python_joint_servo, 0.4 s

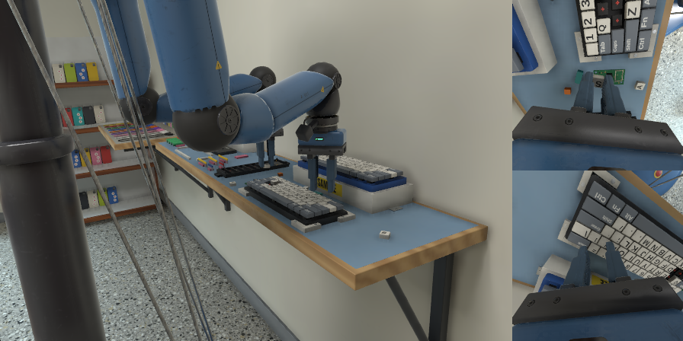R joints -22 1 102 0 -103 -19, 415 -81 65, 0 0 -100, -66 75 0, 28. L joints -5 -2 106 0 -103 79, 421 188 66, 0 0 -100, -96 27 0, 17. Torso joints 802. Base. Camera -61 -722 319, 43 87 -26, 89 -45 -6
right.servo_j([-0.382, 0.019, 1.778, 0.002, -1.797, -0.333])
right.gripper.move(0.028)
left.servo_j([-0.083, -0.037, 1.842, -0.004, -1.800, 1.376])
left.gripper.move(0.017)
torso.move(0.802)
base.move(0.000, 0.000, 0.000)

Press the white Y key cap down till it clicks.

right.servo_j([-0.193, -0.012, 1.811, -0.003, -1.800, -1.096])
left.servo_j([-0.199, -0.058, 1.861, 0.005, -1.802, 0.983])
left.gripper.move(0.014)
